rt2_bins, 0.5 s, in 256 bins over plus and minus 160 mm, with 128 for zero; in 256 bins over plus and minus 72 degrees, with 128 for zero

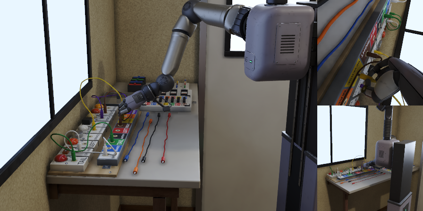R 486 -336 49, 56 -53 -64, 71 71 3, 0, tips 14 31 91, 15 50 93, 5 37 54, -8 36 49. Base. Camera 586 1248 543, -14 -95 -28, -99 15 0

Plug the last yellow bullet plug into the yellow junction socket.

0 127 127 127 129 128 128 255 128 131 126 129 125 127 128 129 127 128 128 127 128 128 128
